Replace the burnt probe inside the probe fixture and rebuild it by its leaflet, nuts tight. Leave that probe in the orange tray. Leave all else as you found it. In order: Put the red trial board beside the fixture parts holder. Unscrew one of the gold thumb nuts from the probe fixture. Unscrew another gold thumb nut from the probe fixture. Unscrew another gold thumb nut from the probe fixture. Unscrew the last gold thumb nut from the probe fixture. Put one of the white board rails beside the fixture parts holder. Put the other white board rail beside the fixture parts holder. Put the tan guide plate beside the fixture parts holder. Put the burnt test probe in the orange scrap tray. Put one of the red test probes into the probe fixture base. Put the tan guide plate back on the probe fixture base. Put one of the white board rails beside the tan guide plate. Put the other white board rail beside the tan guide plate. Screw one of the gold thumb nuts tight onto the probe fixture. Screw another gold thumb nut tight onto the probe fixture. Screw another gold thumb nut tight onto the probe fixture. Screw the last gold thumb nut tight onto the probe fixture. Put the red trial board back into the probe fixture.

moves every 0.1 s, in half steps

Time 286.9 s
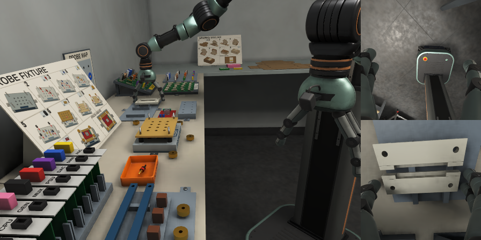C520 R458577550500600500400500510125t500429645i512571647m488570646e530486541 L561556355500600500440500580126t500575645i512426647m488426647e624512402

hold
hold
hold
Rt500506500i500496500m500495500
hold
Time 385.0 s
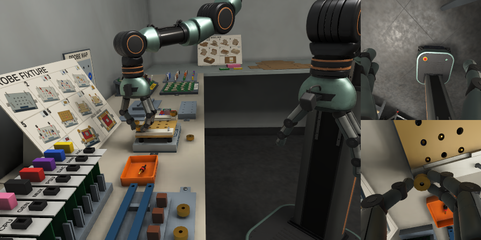C520 R465564424500600500594500465019t500481646i512517647m488517647e530491469 L561556355500600500440500580126t500575645i512426647m488426647e624512402

R502498502500556500500t500517493i500489496m500488495
R502498504500584500500t500523489i500485493m500483492
R504496503500602500500t500521490m500484493
R504496503500614500500t500522489i500483493m500483493
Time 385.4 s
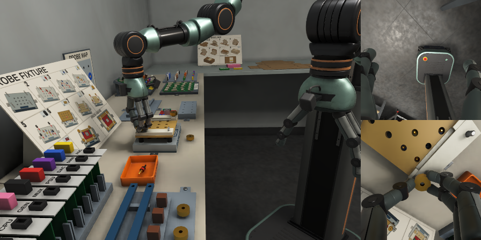C520 R465564424500600500555500416015t500484645i512517646m488515646e530491469 L561556355500600500440500580126t500575645i512426647m488426647e624512402

R504496501500616500500m500483493
R504496501500618500500
R504496501500614500500
R504496501500614500500
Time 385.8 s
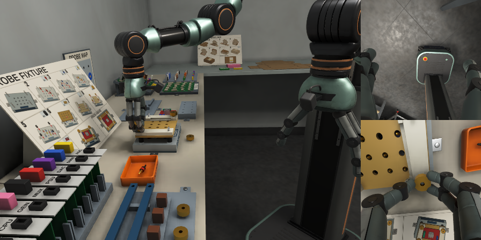C520 R466564425500600500484500401015t500484645i512516646m488515646e530491469 L561556355500600500440500580126t500575645i512426647m488426647e624512402

R504496499500616500500
R504496499500616500500
R504496499500616500500
R502496500500614500500
